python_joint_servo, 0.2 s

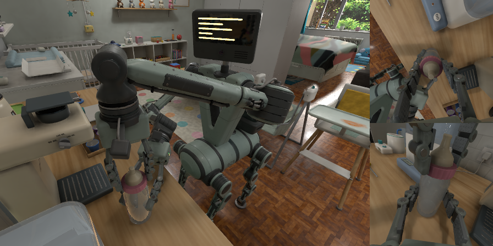R joints 65 -5 -63 84 -164 54 42, 662 290 69, 72 62 -31, 66 -75 0, 54. L joints -66 146 85 54 -78 108 102, 662 290 148, 1 0 -100, 99 -17 1, 54. Torso joints 279. Camera 736 575 461, -51 -68 -53, -80 60 1
right.servo_j([1.136, -0.084, -1.108, 1.470, -2.857, 0.938, 0.728])
right.gripper.move(0.054)
left.servo_j([-1.146, 2.556, 1.483, 0.948, -1.365, 1.887, 1.781])
left.gripper.move(0.054)
torso.move(0.279)

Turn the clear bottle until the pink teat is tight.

right.gripper.move(0.048)
left.servo_j([-1.152, 2.562, 1.478, 0.938, -1.362, 1.887, 1.775])
left.gripper.move(0.049)
